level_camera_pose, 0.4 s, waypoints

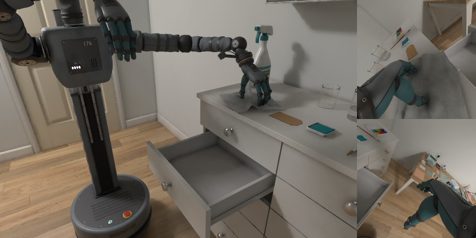R -150 99 621, 0 100 0, 49 0 -87, 96, tips 15 -12 123, 21 106 124, 4 106 125, -13 107 122, -28 104 102. L 276 332 834, 1 100 -1, -50 1 86, 79, tips 15 0 124, 21 -93 125, 4 -94 125, -12 -94 122, -28 -95 107. Camera 1196, -2 44 90, 100 3 0
R463525405500600500549500413096t500500500i500500500m500500500r500500500l500500500 L569583459501600499450501586079t500500500i500500500m500500500r500500500l500500500

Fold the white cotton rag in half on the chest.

L567577456499600501456498590078
